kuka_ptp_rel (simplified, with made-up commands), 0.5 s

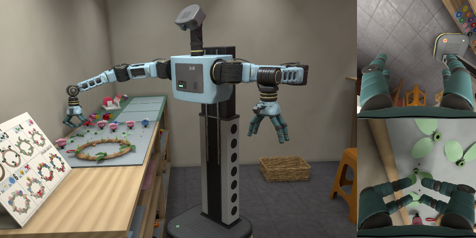R joints 85 69 -103 55 -75 72 29, 488 -567 56, 8 8 -99, -71 71 0, 14, tips 19 -15 110, 19 15 109, -19 15 109, -19 -15 109. L joints 96 134 -91 130 -91 96 -94, 202 500 159, 0 0 -100, 0 -100 0, 112, tips 19 66 131, 19 -66 131, -19 -66 131, -19 66 131. Torso joints 681. Base. Camera 1160 1072 513, -65 -72 -25, -74 68 -5

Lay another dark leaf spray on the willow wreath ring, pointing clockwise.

R: PTP_REL {A1 -3.65, A2 -2.84, A3 -0.24, A4 -2.63, A5 1.23, A6 -3.39, A7 -0.33}
R: GRIP(14.8)
